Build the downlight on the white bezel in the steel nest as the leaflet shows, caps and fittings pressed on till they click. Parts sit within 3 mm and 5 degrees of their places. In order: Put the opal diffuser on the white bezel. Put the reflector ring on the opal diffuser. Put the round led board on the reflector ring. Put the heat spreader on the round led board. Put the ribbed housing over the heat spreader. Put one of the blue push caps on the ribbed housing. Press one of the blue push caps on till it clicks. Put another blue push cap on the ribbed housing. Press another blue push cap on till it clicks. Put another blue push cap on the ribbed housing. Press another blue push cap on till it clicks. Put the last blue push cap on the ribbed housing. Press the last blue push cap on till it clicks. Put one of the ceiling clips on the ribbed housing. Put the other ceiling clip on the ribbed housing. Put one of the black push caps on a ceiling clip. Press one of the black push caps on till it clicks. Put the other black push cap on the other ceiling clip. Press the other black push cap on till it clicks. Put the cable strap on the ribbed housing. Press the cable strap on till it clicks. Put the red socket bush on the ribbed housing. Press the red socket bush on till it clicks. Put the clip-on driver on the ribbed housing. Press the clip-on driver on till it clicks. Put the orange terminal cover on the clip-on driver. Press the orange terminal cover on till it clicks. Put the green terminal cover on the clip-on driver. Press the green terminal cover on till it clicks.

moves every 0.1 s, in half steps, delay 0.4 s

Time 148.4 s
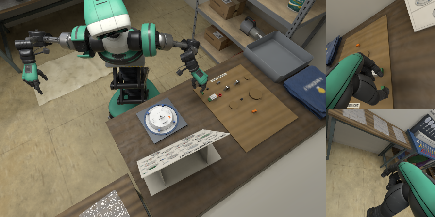C560 R325710413500600500502500400055t515499625i515594625m506543574r490540566l478539560e292705502 L549738425500600501423500563016t515475624i515432625m506456574r490460566l479461560e537737512

L604500529499518497500
L600508528501518498500
L586522525501518498500
L567536521499518497500
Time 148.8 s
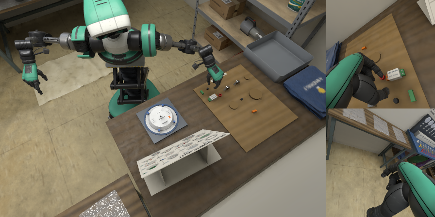C560 R325710413500600500502500400055t515499625i515594625m506543574r490540566l478539560e292705502 L571737432500600501432499573016t515475624i515432625m506456574r490460566l479461560e535739514

L538544513499514497500
L515542505500510500500
L502528501
L500514500
